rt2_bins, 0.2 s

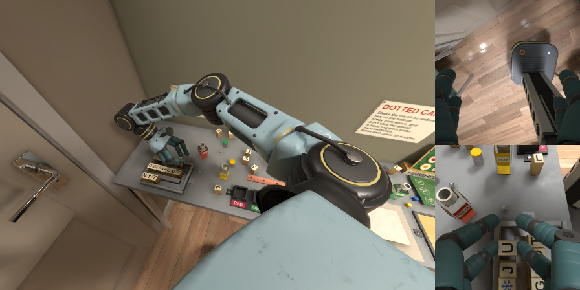R 462 -221 82, -57 -32 -76, -50 87 1, 17, tips 19 -17 131, 19 17 131, -19 17 131, -19 -18 131. L 282 259 297, 0 0 -100, 0 -100 0, 112, tips 19 66 131, 19 -66 131, -19 -66 131, -19 66 131. Base. Head -46 50. Camera 107 -54 595, 45 -46 -77, -71 -70 0

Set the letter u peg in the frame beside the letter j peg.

0 128 128 128 128 128 128 216 128 128 128 128 128 128 128 128 127 128 128 128 128 128 128 128 128 128 0 128 128 128 128 128 128 128 128 128 128 128 128 128 128 128 128 128
